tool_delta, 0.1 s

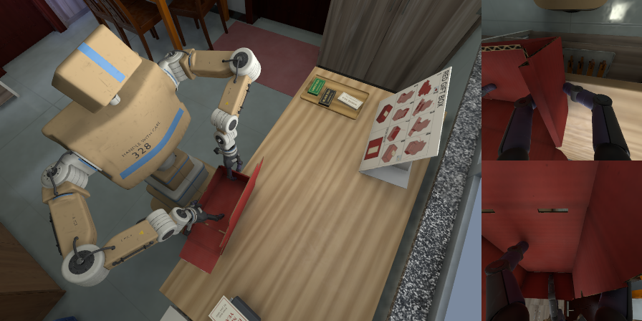R -226 947 262, 26 88 40, -86 2 50, 107, tips 0 -63 146, 0 60 147. L -111 938 405, 7 95 -31, 49 24 84, 4, tips 0 9 142, 0 -12 145. Base. Camera 962, -9 89 45, 100 10 0

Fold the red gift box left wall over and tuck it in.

R504502505497501502496t500504501i500500500 L500502499507500500496t500483491i500533479 B500500500
